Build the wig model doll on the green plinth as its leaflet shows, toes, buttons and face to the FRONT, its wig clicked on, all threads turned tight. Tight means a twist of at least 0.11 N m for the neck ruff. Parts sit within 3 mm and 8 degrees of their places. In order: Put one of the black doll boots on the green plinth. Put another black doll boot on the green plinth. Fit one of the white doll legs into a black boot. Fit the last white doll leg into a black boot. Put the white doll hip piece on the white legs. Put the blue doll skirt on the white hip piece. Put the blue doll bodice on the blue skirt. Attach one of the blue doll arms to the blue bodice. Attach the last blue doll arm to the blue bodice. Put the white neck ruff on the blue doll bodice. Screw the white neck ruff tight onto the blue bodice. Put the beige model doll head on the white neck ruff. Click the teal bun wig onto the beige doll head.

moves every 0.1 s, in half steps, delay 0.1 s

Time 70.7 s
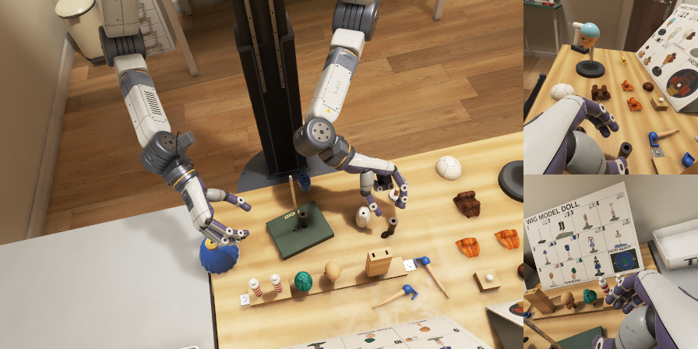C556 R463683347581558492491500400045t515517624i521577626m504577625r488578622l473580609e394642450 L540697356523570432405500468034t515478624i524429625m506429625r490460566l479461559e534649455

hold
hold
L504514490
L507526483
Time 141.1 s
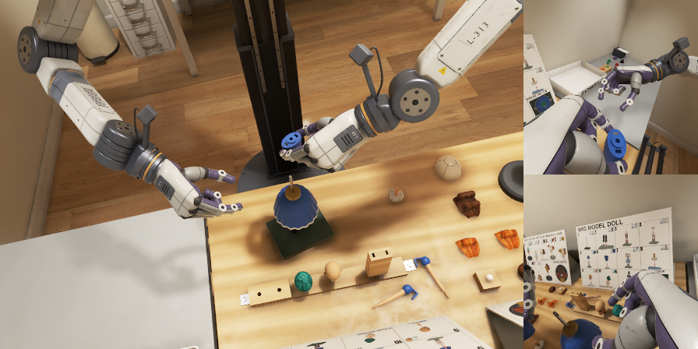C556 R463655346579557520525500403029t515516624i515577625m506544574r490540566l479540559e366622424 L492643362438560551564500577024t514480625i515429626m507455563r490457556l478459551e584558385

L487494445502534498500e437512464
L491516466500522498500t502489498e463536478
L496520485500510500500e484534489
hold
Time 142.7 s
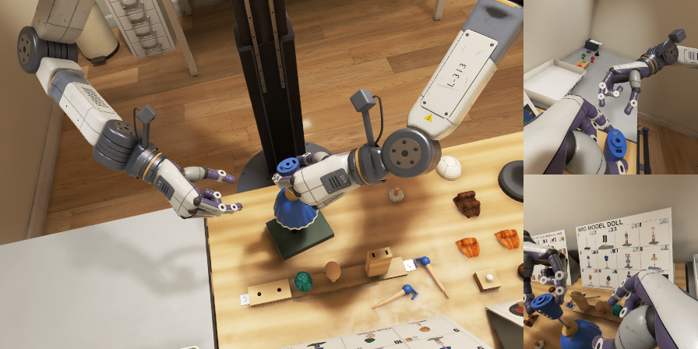C556 R463654346579557520525500403029t515516624i515577625m506544574r490540566l479540559e367622424 L490650353450560562578501562024t516480625i515429626m507455563r490457556l478459551e577571381

L500544500
L500538500
L500530500
L500522500
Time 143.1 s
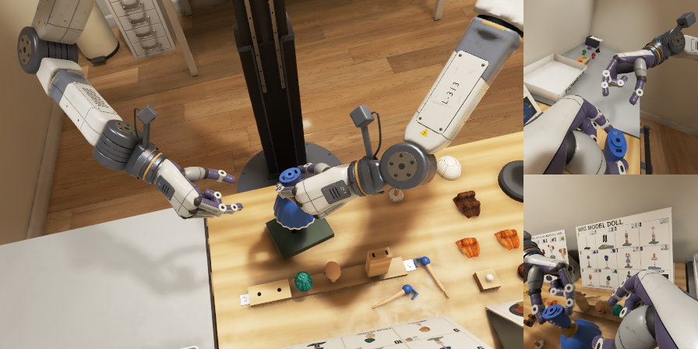C556 R463655346579557520525500403029t515516624i515577625m506544574r490540566l479540559e366622424 L491658353450560562578501562024t515480625i515429626m507455563r490457556l478459551e576579382

L500516500
hold
hold
L500502500
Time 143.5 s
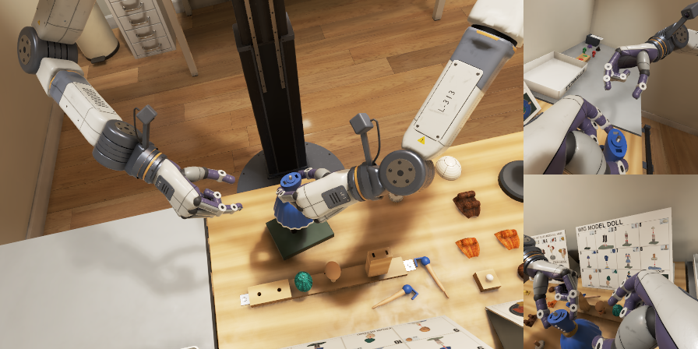C556 R463655346579557520525500403029t515516624i515577625m506544574r490540566l479540559e366622424 L491660353450560562578501562024t515480625i515429626m507455563r490457556l478459551e575580382

Lt499490498
hold
Lt500495499i501505499
Lt501500500i500499500
Lt501502500i500497500
Lt500504500i500496500
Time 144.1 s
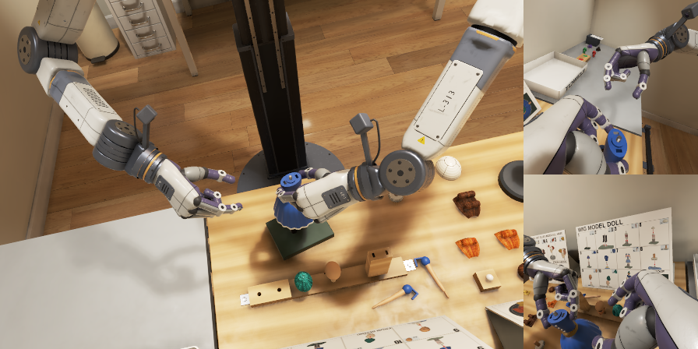C556 R463655346579557520525500403029t515516624i515577625m506544574r490540566l479540559e366622424 L491661353450561562578501562026t516482624i515427626m507455563r490457556l478459551e575580382

Lt500509500i500489500m500501503r500501502l500501501
Lt499507500i500491500m500501507r500504504l501503503
Lt500503500m500502507r500501505l501502505
Li500499500m500500506r500501503
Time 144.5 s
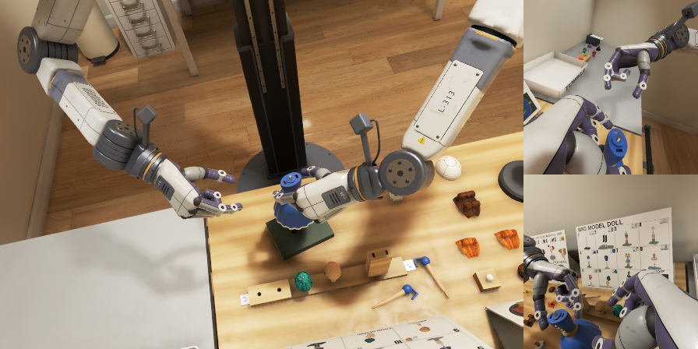C556 R463655346579557520525500403029t515516624i515577625m506544574r490540566l479540559e366622424 L491661353450561562578501562038t515489624i515418626m507456569r490460559l479461554e575580382

L503494494t500499500m500500504r500499504
L510484485m500500503r500499503l500500502
L518476475r500499503
L525472472r500500502l500500502
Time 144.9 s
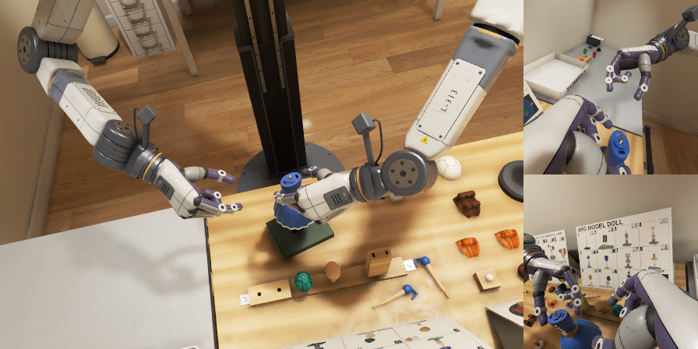C556 R463655346579557520525500403029t515516624i515577625m506544574r490540566l479540559e366622424 L492658350450561562578501562037t515489624i515418626m507457573r490458564l478461557e576579382

L523474473e506492501
L518478479r500501501l501500502e508496503
L510486485r500501501e507502505
hold
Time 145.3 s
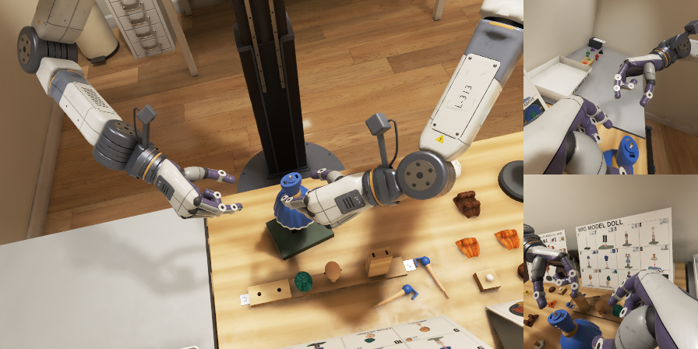C556 R463655346579557520525500403029t515516624i515577625m506544574r490540566l479540559e366622424 L496654346450561562578501562037t515489624i515418626m507457574r490459565l479461559e577577382

hold
hold
R503516484 L491488478498490498500t500494500i500505500
R505534466 L483478457497480495500t500488500i500511500
R508550451 L482472434495468495500i500512500
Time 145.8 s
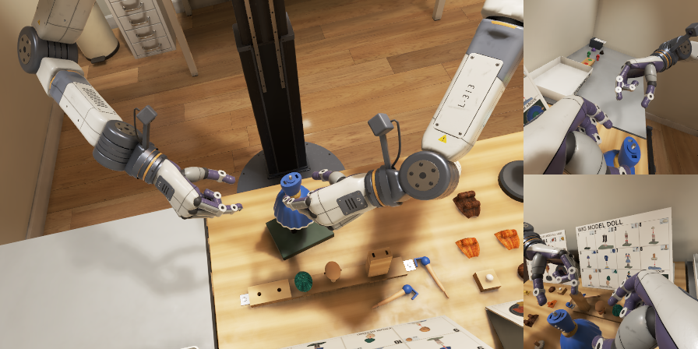C556 R463656345579557520525500403029t515516624i515577625m506544574r490540566l479540559e369624422 L495653343448561560576501565032t515486624i515421626m507457574r490459566l479461560e577576382

R509556445 L489480429495462493500t499500500i500502500
R508550453 L507494430495458493500t500496499i501506499m500500499r500500499l500500499
R505534466 L524510441493458493500t500497500i500504500m499500501r500500501l499500500
R503518484 L544532454495460493500t500496500l500499500
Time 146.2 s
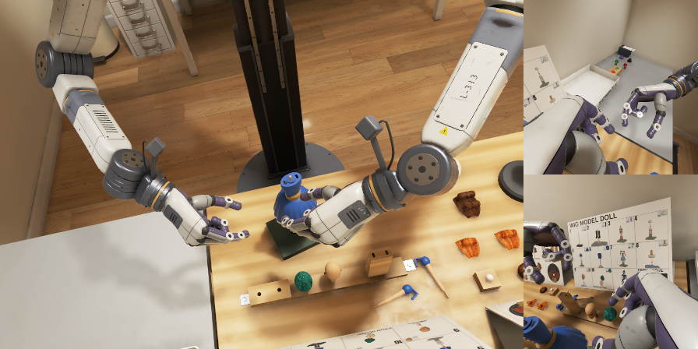C556 R465666335580557520525500403029t515516624i515577625m506544574r490540566l479540559e377629417 L494650330438566544558500582020t515478624i516430625m507457573r490459565l479461559e578574382

L556548465495462491500t500501500i499500500r500500501l500500501
L570562469495462491500t500495499i500506498m500500499r500500499l501500499
L577568472495460491500t500498500i500501500m500499500r500501500l501500500
L586574471497458491500
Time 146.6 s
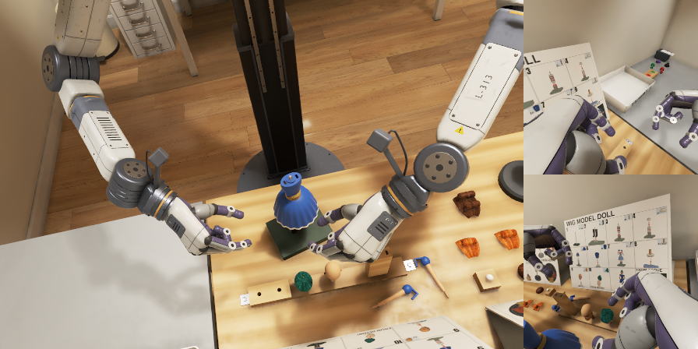C556 R465667334579557520525500403029t515516624i515577625m506544574r490540566l479540559e377630417 L505659322433570525535500594014t515474624i515434625m506457574r490460566l479461559e584580387

L586576469498458489500
L586578469498458489500
L584578471498458489500r500499500
L581574473500458490500
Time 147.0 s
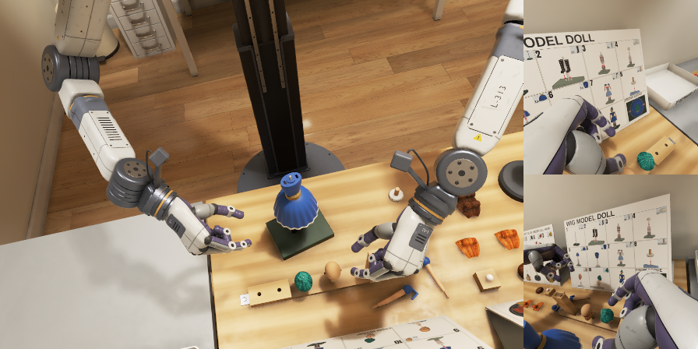C556 R465667334579557520525500403029t515516624i515577625m506544574r490540566l479540559e377630417 L521674315434575506508500600015t515474624i515432626m506456574r490460566l479461560e588591394

L577574476500458490500
L564568490502456490500
L552562506502458490500
L536562516502458490500
